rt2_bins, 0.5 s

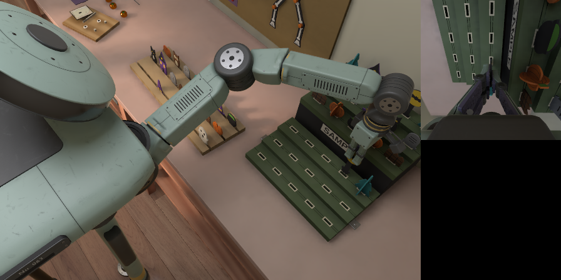R 715 -335 959, 0 1 -100, 100 -5 0, 2. Base. Camera 73 -475 1800, 37 42 -83, 75 -66 1

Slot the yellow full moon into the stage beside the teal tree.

0 128 129 128 128 128 128 254 128 128 128
